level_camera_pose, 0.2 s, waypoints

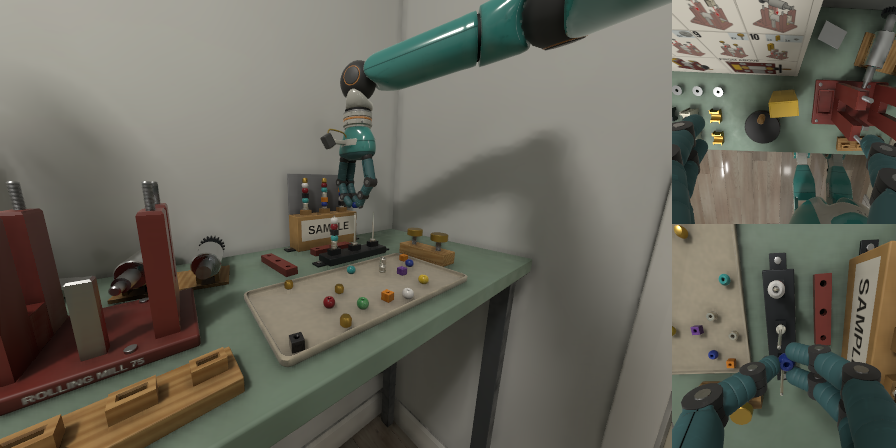R 44 38 489, 0 100 0, -58 0 82, 4, tips 0 -11 145, 12 10 146, -12 9 146. L -421 -135 124, 0 100 0, 83 0 56, 126, tips 0 75 145, 12 -74 147, -12 -74 147. Base. Head -34 10. Camera 944, 0 18 98, 100 0 0
R511509372500600500442500582004t500500500i500500500m500500500 L395466281500600500583500556126t500500500i500500500m500500500 B500500500 E500500

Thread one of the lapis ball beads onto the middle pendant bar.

R511511371500600500442500582000t500504498i500496499m500497499
